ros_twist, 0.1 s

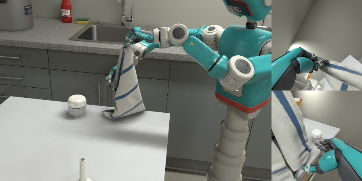R 448 -221 1006, 36 65 -66, 87 -49 0, 50, tips 10 1 82, 14 61 83, 2 61 82, -8 61 80, -18 62 71. L 472 -146 1177, 51 -50 -70, -53 45 -71, 0, tips 13 -27 83, 16 -34 83, 3 -27 83, -8 -29 81, -18 -30 72. Camera 996 592 1452, -55 -71 -43, -80 60 4

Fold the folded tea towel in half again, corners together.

right_twist: {linear: {x: 0.000, y: 0.000, z: 0.000}, angular: {x: 0.00, y: 0.00, z: 0.00}}
right_gripper: {position: 0.050}
right_thumb: {thumb_x: 0.000, thumb_y: 0.000, thumb_z: 0.000}
right_index: {index_x: 0.000, index_y: 0.000, index_z: 0.000}
right_middle: {middle_x: 0.000, middle_y: 0.000, middle_z: 0.000}
right_ring: {ring_x: 0.000, ring_y: 0.000, ring_z: 0.000}
right_little: {little_x: 0.000, little_y: 0.000, little_z: 0.000}
left_twist: {linear: {x: 0.000, y: 0.000, z: 0.000}, angular: {x: 0.00, y: 0.00, z: 0.00}}
left_gripper: {position: 0.000}
left_thumb: {thumb_x: 0.000, thumb_y: 0.000, thumb_z: 0.000}
left_index: {index_x: 0.000, index_y: 0.000, index_z: 0.000}
left_middle: {middle_x: 0.000, middle_y: 0.000, middle_z: 0.000}
left_ring: {ring_x: 0.000, ring_y: 0.000, ring_z: 0.000}
left_little: {little_x: 0.000, little_y: 0.000, little_z: 0.000}
